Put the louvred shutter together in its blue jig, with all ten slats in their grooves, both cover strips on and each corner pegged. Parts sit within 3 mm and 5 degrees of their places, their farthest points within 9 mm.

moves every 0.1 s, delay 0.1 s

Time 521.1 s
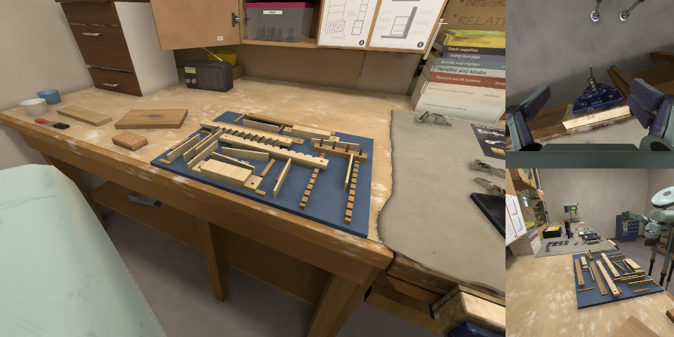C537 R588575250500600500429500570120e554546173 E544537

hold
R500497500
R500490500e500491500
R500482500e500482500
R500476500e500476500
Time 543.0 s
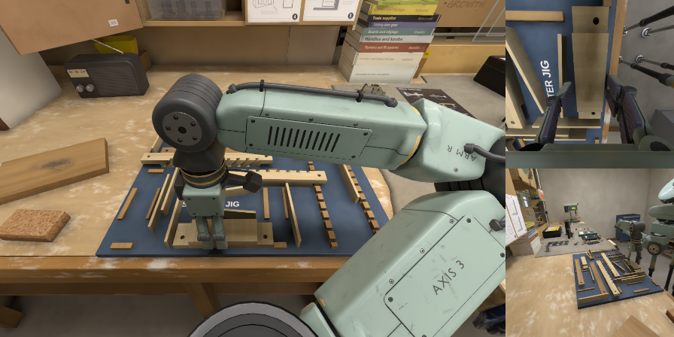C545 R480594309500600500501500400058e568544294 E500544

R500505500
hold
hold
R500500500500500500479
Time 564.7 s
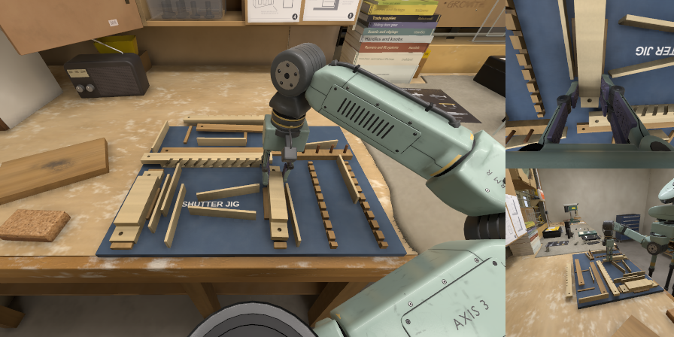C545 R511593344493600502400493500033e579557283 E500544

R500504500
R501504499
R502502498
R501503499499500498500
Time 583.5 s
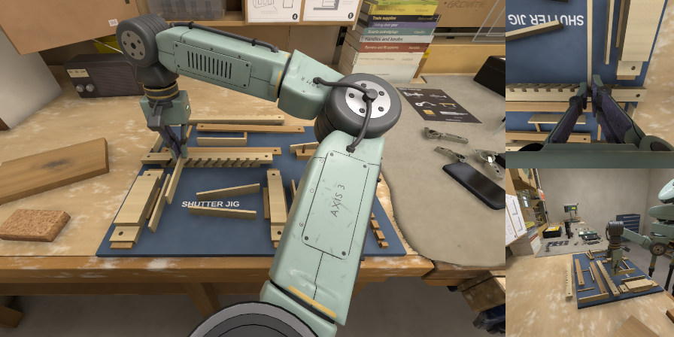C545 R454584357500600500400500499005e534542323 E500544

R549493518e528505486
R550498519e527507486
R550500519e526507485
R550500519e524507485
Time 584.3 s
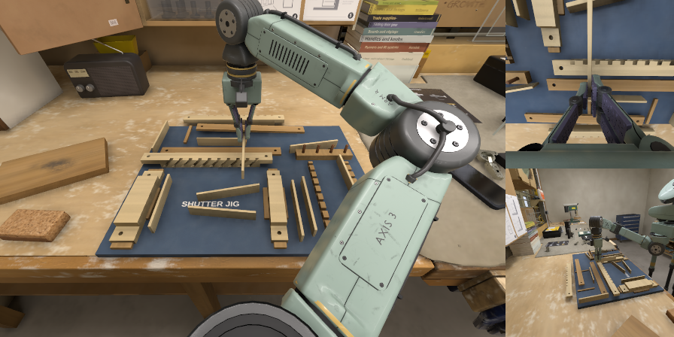C545 R494581372500600500400500499005e554546312 E500544

R549503518e513506490
R549507518e512508491
R542517516e512512493
R532526512e511515495
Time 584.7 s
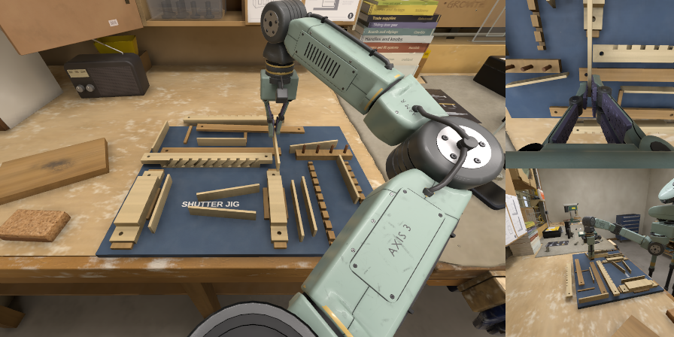C545 R515583379500600499400500499005e560549308 E500544

R519527507
R508521503
R501511500
hold
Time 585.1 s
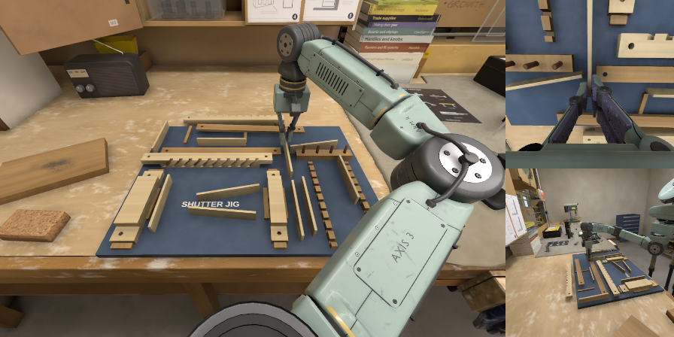C545 R521593382500600500400500499005e564555306 E500544

hold
hold
R500503500
R500506500
R500506500
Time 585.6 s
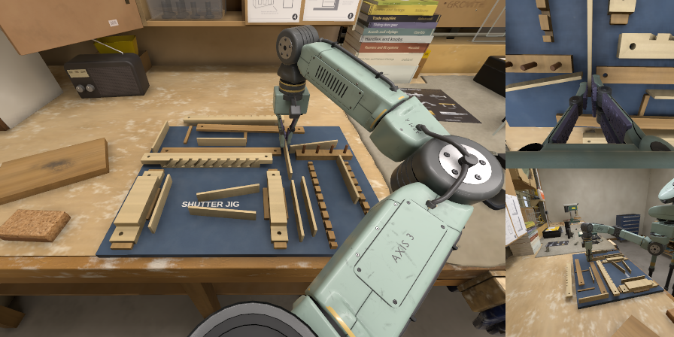C545 R521594382500600500400500499005e564556306 E500544

R500504500
hold
hold
R500501500500501500510
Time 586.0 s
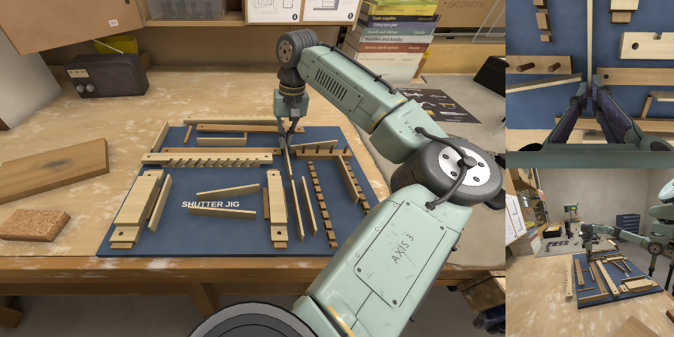C545 R521596382500600500400500499005e565557306 E500544

R500501500500501500508
R500501500500500500500
hold
hold
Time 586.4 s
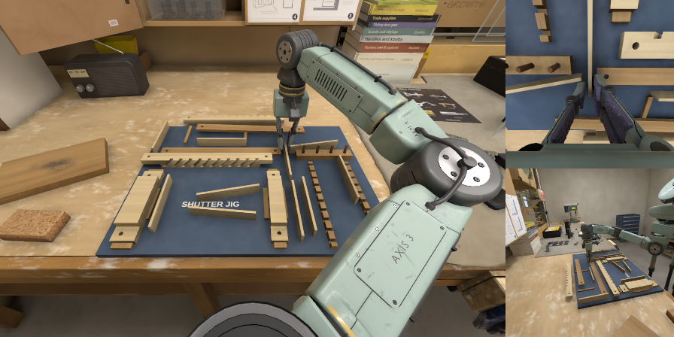C545 R521596382500600500400500500014e565557306 E500544

hold
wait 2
R499491500
R497483499
R486480491e496487499
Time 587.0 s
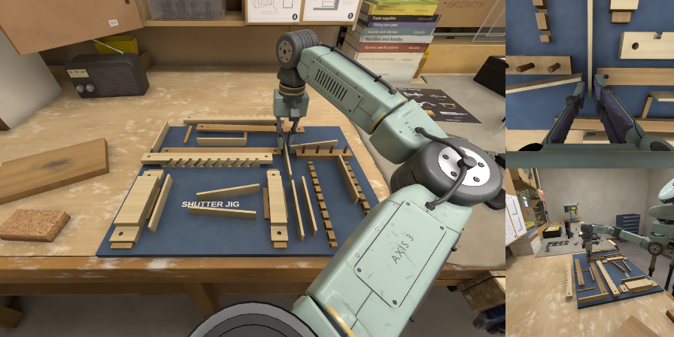C545 R521595382500600500400500500014e564557306 E500544

R473482482e496486498
R461489473e497490499
R456496470e497494501
R453500468e495494503
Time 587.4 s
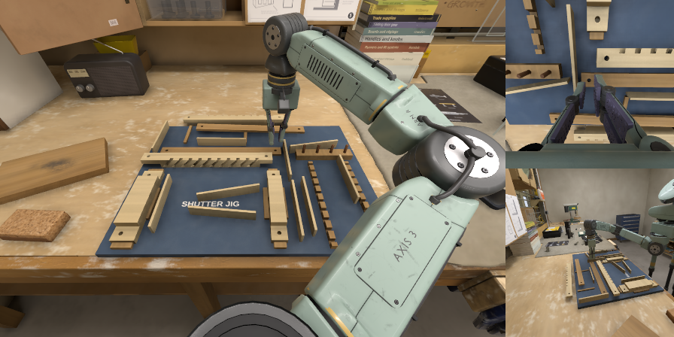C545 R512587375500600500400500500014e563552306 E500544

R453500469e493494505
R453500469e490493507
R452500468e488492509
R453500468e486493511
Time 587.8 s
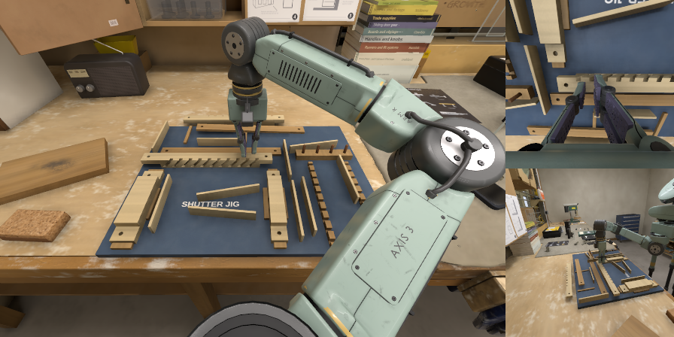C545 R492588362501600500400501500014e560549307 E500544

R454500468e483491512
R452500468499499501500e479489513
R453500469
R453500469
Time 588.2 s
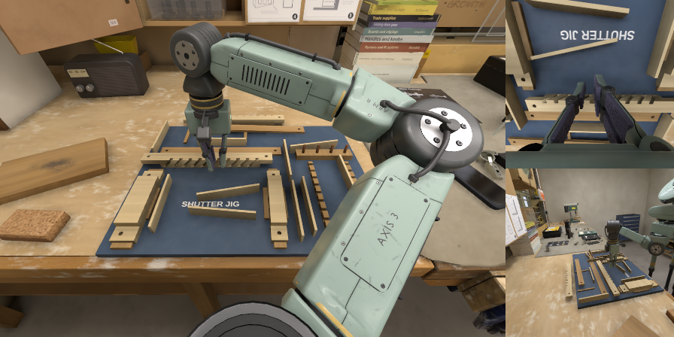C545 R473587349501600500400501499014e553545312 E500544

R453500468
R455500469e468500522
R456501470e465503523
R468504479
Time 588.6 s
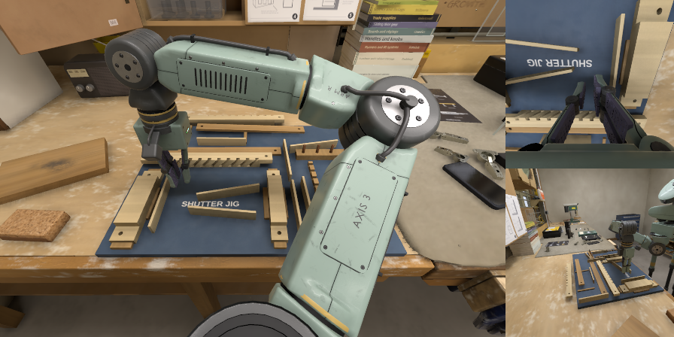C545 R454587336500600500400500499014e541541319 E500544

R480507487
R492505495
hold
R500500500
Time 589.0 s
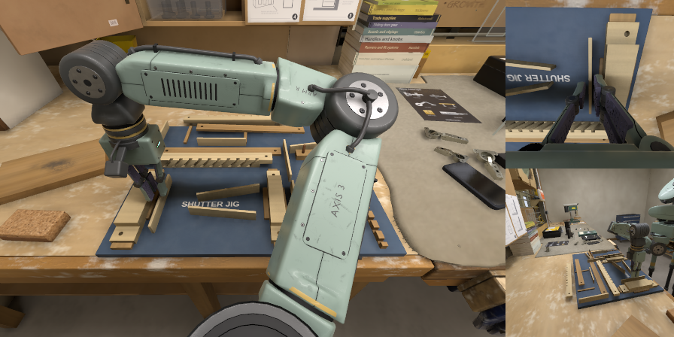C545 R444589330500600500400500499014e533542324 E500544

hold
R500501500
R500506500
R500511500
R500514500
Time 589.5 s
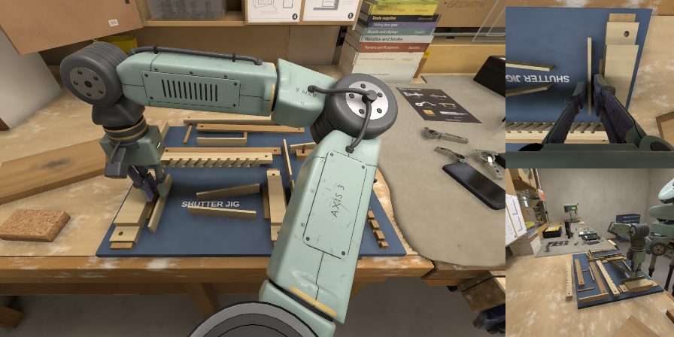C545 R444590330500600500400500499014e534542324 E500544

R500514500
R500509500
hold
hold
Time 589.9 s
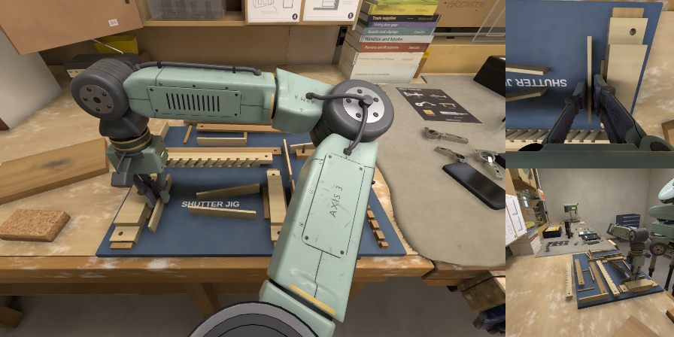C545 R444595330500600499400500499014e534545325 E500544

R500500500501500500486
hold
hold
hold
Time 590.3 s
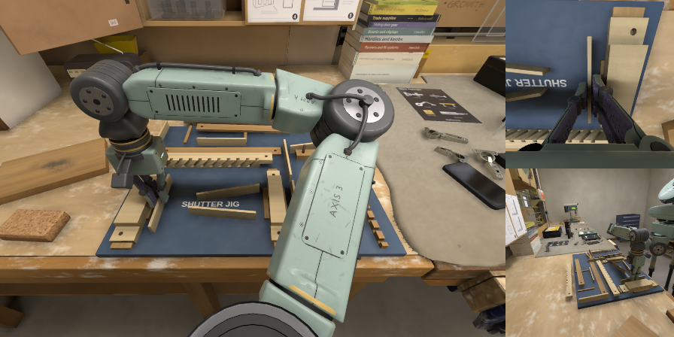C545 R444596330500600500400500499006e534545325 E500544

hold
hold
hold
hold
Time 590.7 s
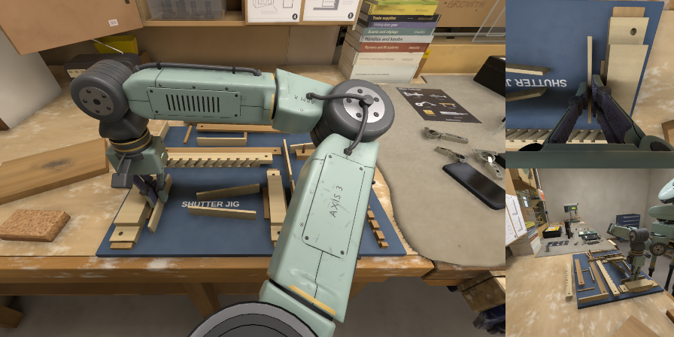C545 R444596330500600500400500499005e534545325 E500544

R501492500
R505484500
R519478500
R534477499e529496482
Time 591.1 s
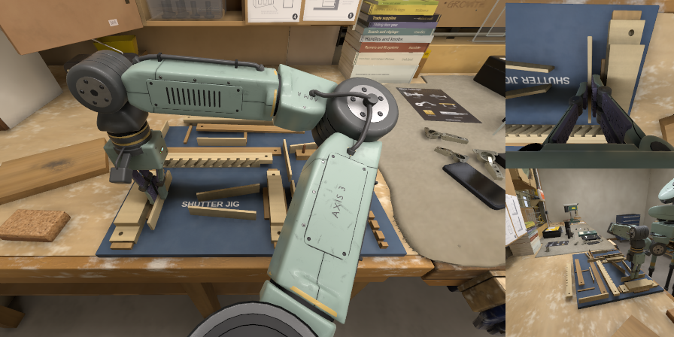C545 R446591330500600500400500499005e535544324 E500544

R546483499e539502476
R552492499e543509474
R555498499499500499500e544515472
R555500499e541517470
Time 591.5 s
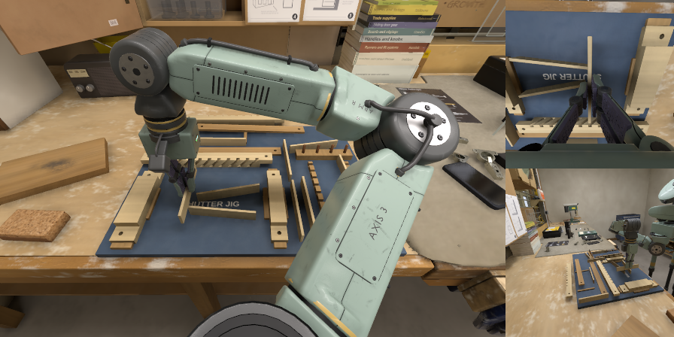C545 R465585329499600501400499499005e550545315 E500544

R554501499e540509462
R555501499e539503454
R554500499e534498450
R556500499e531500448
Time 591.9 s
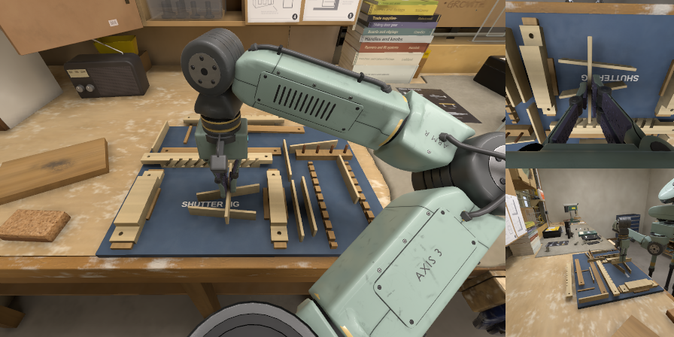C545 R487586329499600500400499499005e567549300 E500544

R555500499e526498446
R554500499e521500449
R555500499e517498448
R556499499500501499500e514499450
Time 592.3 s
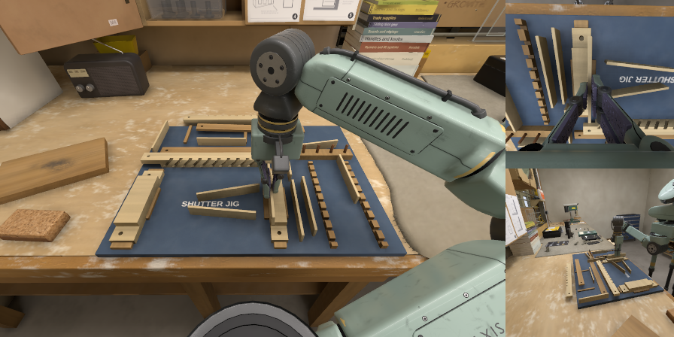C545 R510585328499600500400499499005e578549278 E500544

R556501499e509496451
R554503499e505497457
R552508499e506506464
R545514499e505508470
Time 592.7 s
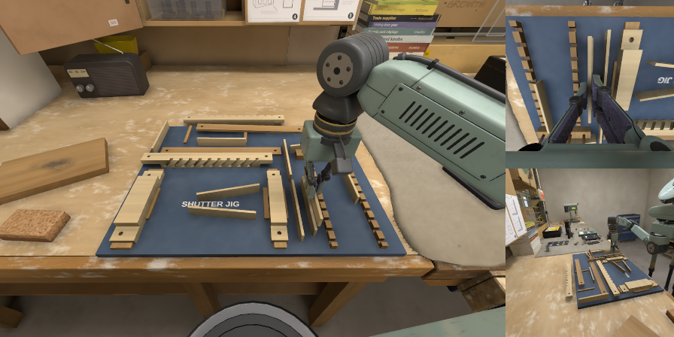C545 R533586328500600500400500500005e582549258 E500544

R530519500e501500477
R514518500e499497486
R503511500
hold
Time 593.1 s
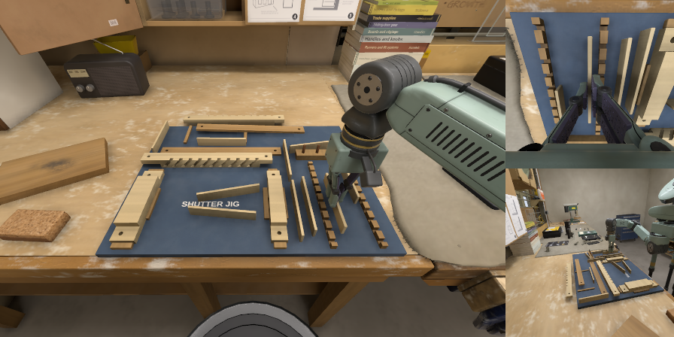C545 R543593328500600500400500500005e583550249 E500544

R500500501
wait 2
R500503500
R500506500
R500506500
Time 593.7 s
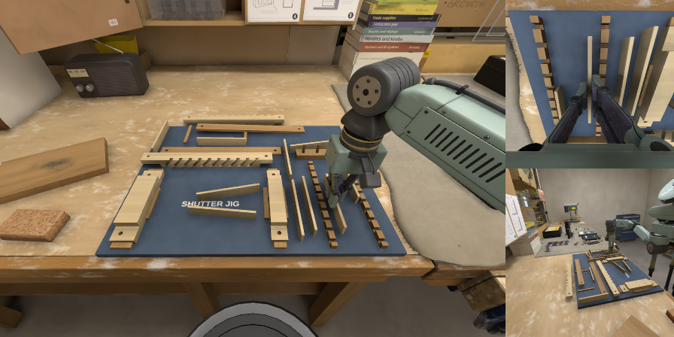C545 R543594328500600500400500500005e583551249 E500544

R500504500
hold
R500501500
hold
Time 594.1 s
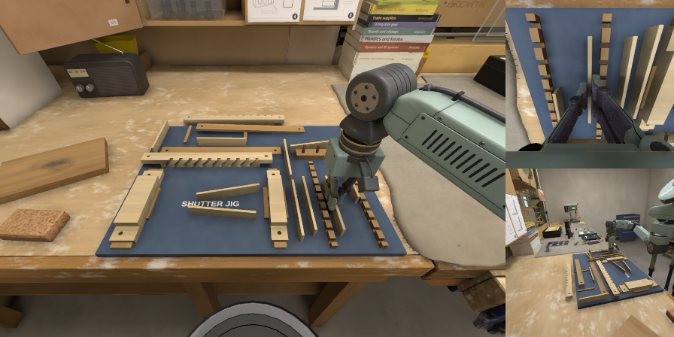C545 R543595328500600500400500500005e584552249 E500544

hold
R500501500500500500510
R500501500500500500508
hold
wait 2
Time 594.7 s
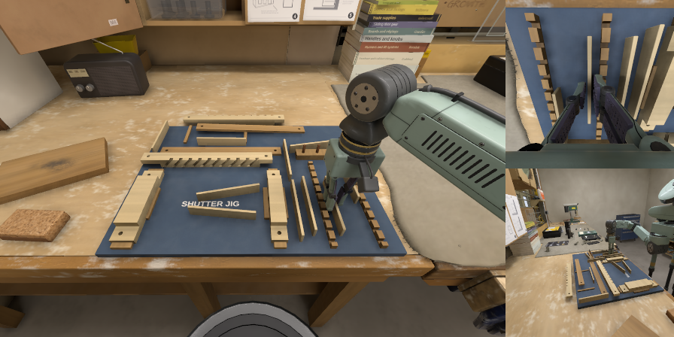C545 R543596328500600500400500500014e584552249 E500544

hold
hold
hold
hold
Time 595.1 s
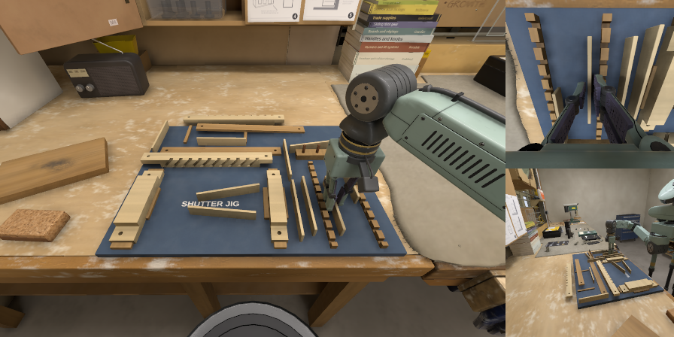C545 R543596328500600500400500500014e584552249 E500544

R500492500
R498484501500499500526
R489479505500494501500
R480481510500488500500e496489520
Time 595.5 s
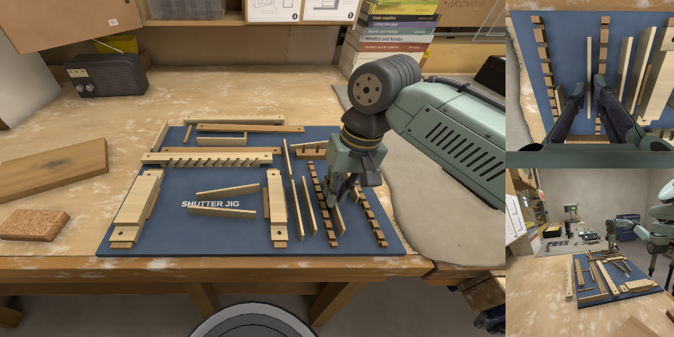C545 R543591328500600500400500499015e583550249 E500544

R472488514500484500500e495490528
R468496516500482500500e495494532
R466500516500480500500e495499535
R466500517500480500500e494499536
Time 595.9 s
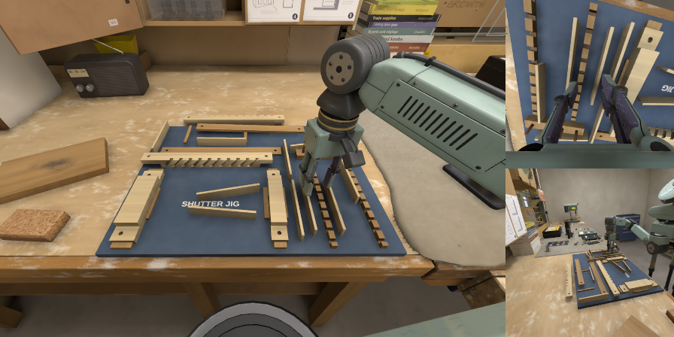C545 R531587334500600500403500476040e581547259 E500544

R466500517500480500500e492499536
R467500516500481501500e491500535
R466501516500480501500e489501535
R466500516501481500500
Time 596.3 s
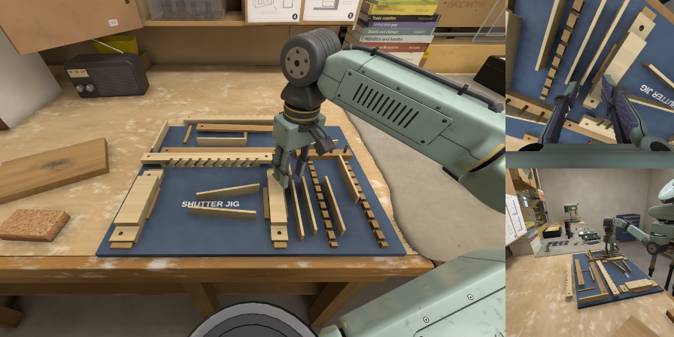C545 R517587341500600500414500449040e578547275 E500544

R467500516501481500500
R467500516500481500500
R466501517500480500500e482500535
R466500517500480500500e480499533
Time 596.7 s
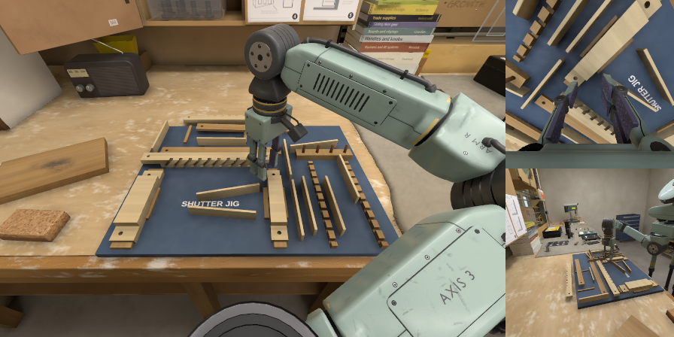C545 R503587347500600500431500427040e572547289 E500544

R467499516501481501500e480500530
R467500516501481501500e478502530
R466500517501480500500e476502530
R466501516500480500500e474503530
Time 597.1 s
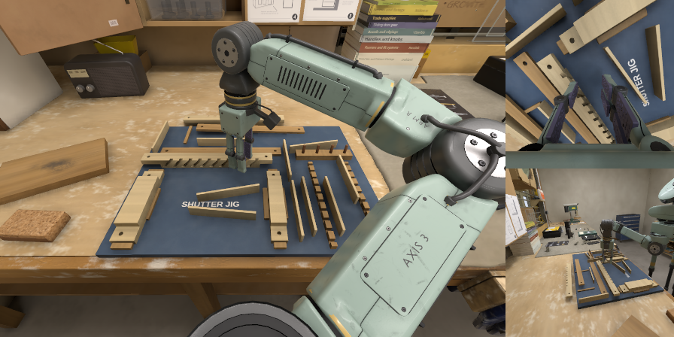C545 R489588354500600500454500411040e563547303 E500544

R467500516500481500500e474503528
R467500517500481500500e473503526
R466500517501480500500e472504525
R468501515501481500500e473503522
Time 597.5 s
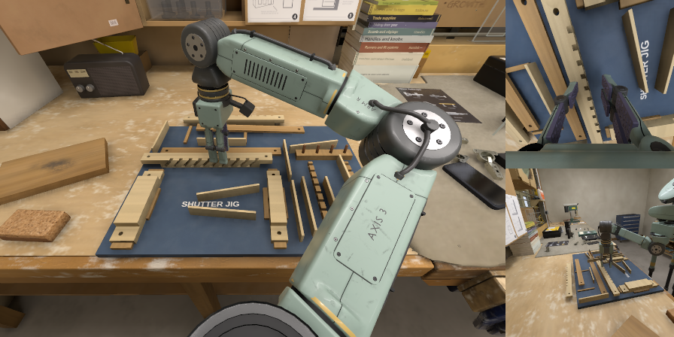C545 R476587361500600499480499402040e552548315 E500544

R474504512501485501500e479504517
R483507508500490501500e487504510
R492506505e494504505
hold
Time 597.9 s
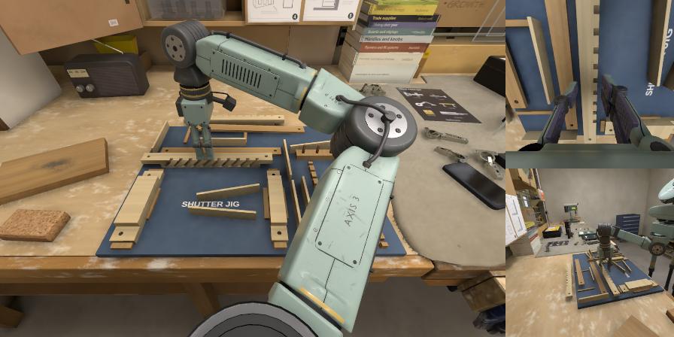C545 R466589366500600499500499400040e543549322 E500544

R500500500501500500500
hold
hold
R500504499
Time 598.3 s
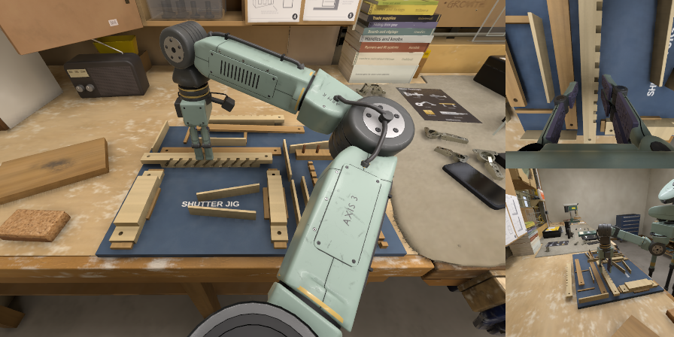C545 R466590366500600500500500400040e542550323 E500544

R501508499
R501512499
R500512500
R499512500
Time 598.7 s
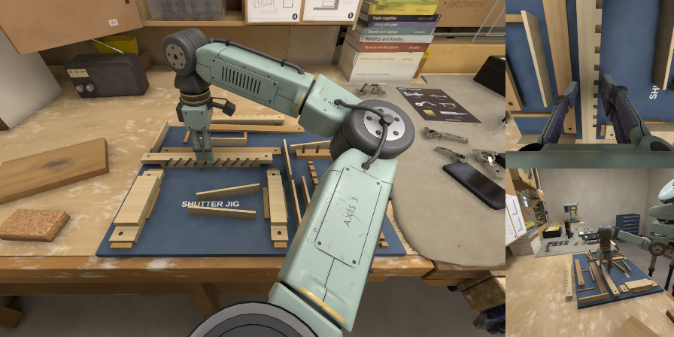C545 R466593365500600500500500400040e543551323 E500544

R500510500
R500506500
hold
hold
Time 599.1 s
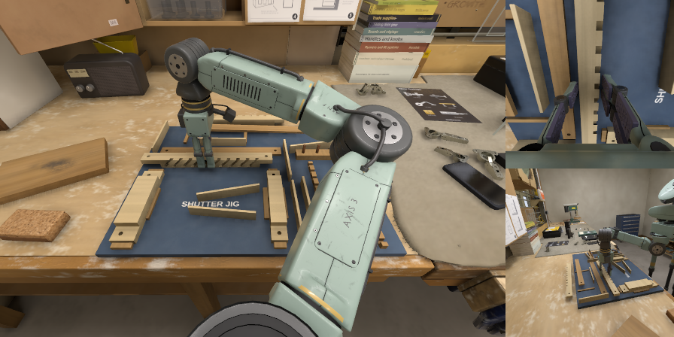C545 R466596365500600500500500400040e544554323 E500544

R500500500500500500478
hold
hold
hold
hold
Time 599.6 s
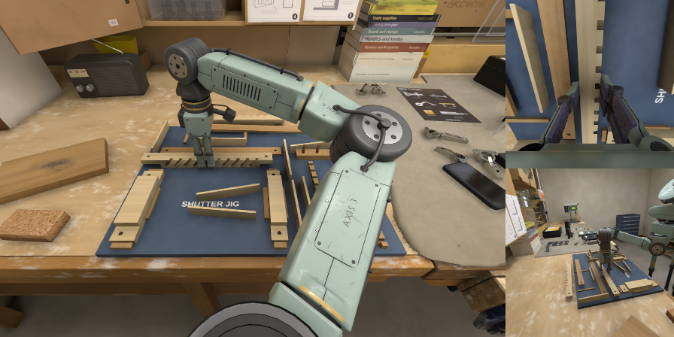C545 R466596366500600500500500400032e544554323 E500544

hold
hold
hold
R501491498
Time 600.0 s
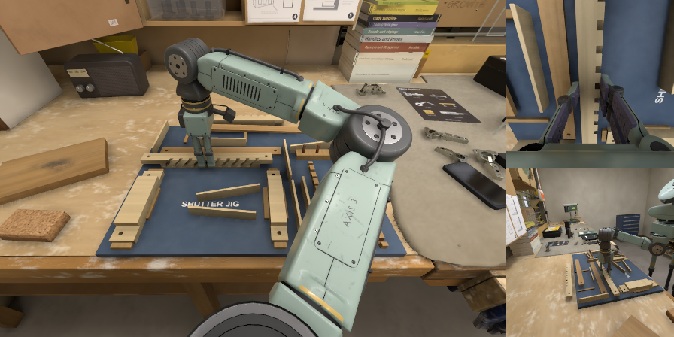C545 R466596365500600500500500400032e544554323 E500544

R502484494
R506481480500500501500e511489489
R509486466500500502500e520492483
R510495467e521498484
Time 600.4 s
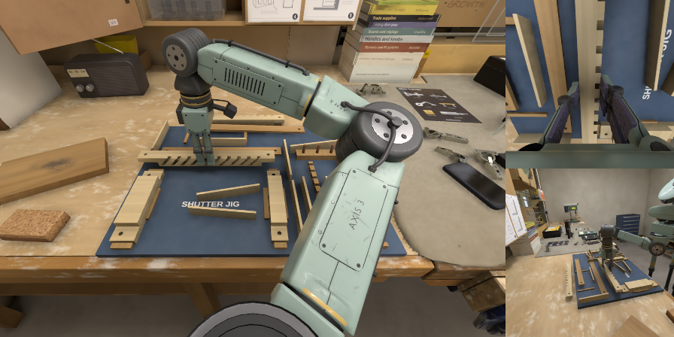C545 R468591360499600501500501400032e545551321 E500544

R507503477499500501500e514503490
R503504490
R501502496
hold
